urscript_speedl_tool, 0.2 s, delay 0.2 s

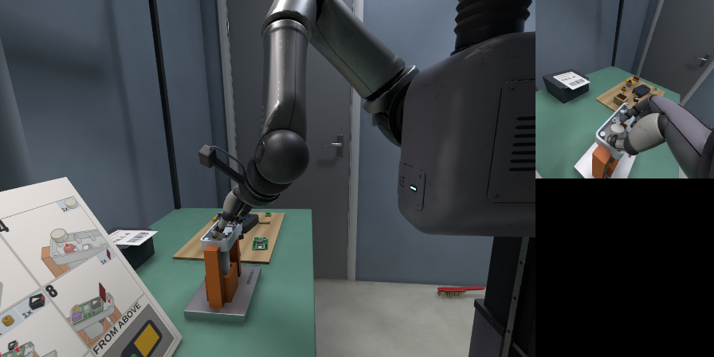R -94 179 433, -58 81 2, 2 -1 100, 15, tips 14 20 104, 13 58 105, 6 37 59, -9 34 53. Base. Camera 329, -1 21 98, 100 4 0

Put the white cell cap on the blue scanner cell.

speedl(in_tool([0.009, -0.001, -0.016, 0.00, 0.00, 0.00]), a=5)
rq_move(193)
set_thumb([0.001, -0.014, 0.000])
set_index([0.000, 0.010, 0.000])
set_middle([0.000, 0.000, 0.000])
set_ring([0.000, 0.000, 0.000])
set_base([0.000, 0.000, 0.00])
